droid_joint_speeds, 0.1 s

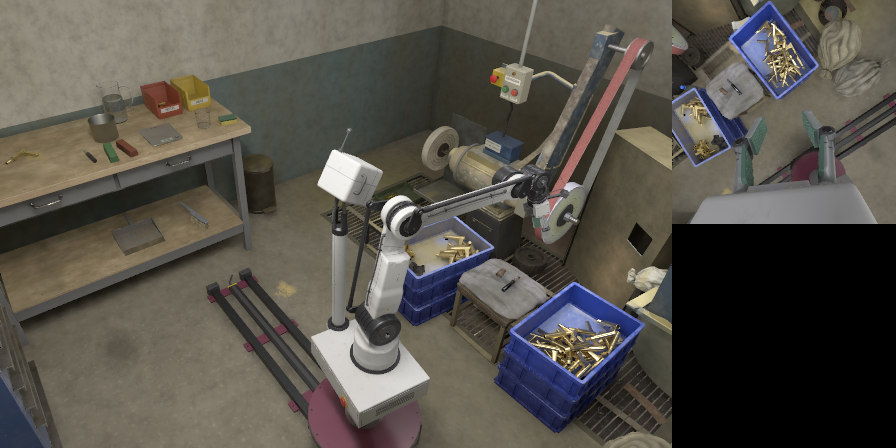R joints 5 8 87 -6 71 -164, 680 -76 1029, 32 -12 -94, -33 -94 0, 54. Torso joints 21. Base. Camera -713 -1041 2179, 38 70 -60, 88 -47 1

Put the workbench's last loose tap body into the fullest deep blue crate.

[0.00, -0.01, 0.00, 0.00, 0.00, 0.00, 0.57, 0.000, -0.020, 0.135, 0.35]
